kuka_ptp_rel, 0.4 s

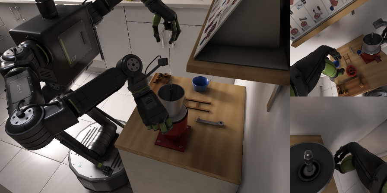R joints 86 43 -83 107 -130 97 -74, 541 -205 171, 12 12 -99, 73 -68 0, 17, tips 18 26 125, 25 62 126, 4 54 123, -10 43 56, -22 42 50. L joints 119 40 -91 114 83 -79 80, 462 84 323, 0 -17 -98, -100 -1 1, 35, tips 15 -21 124, 24 -72 125, 6 -72 125, -10 -40 66, -21 -39 59. Torso joints 340. Base. Camera 687 -588 686, -34 66 -68, 92 37 -10

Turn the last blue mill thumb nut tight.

R: PTP_REL {A1 0.02, A2 0.16, A3 0.07, A4 0.33, A5 0.01, A6 0.12, A7 0.11}
R: GRIP(37.7)
R: SET_thumb({thumb_x -2.9, thumb_y -5.2, thumb_z -0.2})
R: SET_index({index_x -0.8, index_y 8.9, index_z -0.8})
R: SET_middle({middle_x 1.3, middle_y 14.0, middle_z 1.4})
R: SET_ring({ring_x 0.2, ring_y -3.0, ring_z 6.8})
R: SET_little({little_x 0.2, little_y -1.2, little_z 5.3})
L: PTP_REL {A1 0.14, A2 0.02, A3 0.06, A4 0.24, A5 0.04, A6 -0.11, A7 0.21}
SET_base({forward 0.1, left 0.1, turn_left 0.05})
